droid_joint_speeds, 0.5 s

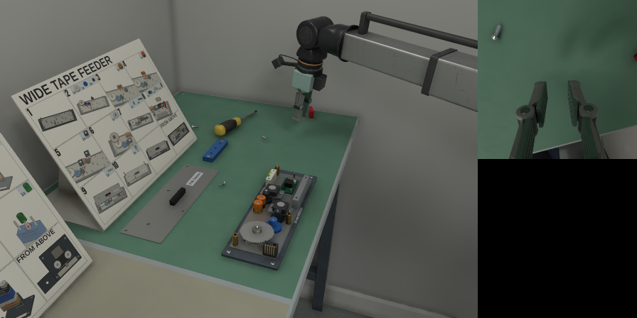R joints 29 93 188 190 -1 -84 -15, 811 -423 67, 12 -9 -99, -25 -97 6, 23. Torso joints 580. Base. Camera 578 673 561, 30 -81 -50, -94 -35 0

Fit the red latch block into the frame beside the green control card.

[0.07, -0.01, 0.027, 0.027, -0.12, 0.02, 0.63, 0.76, 0.000, 0.000, 0.000, 0.000]
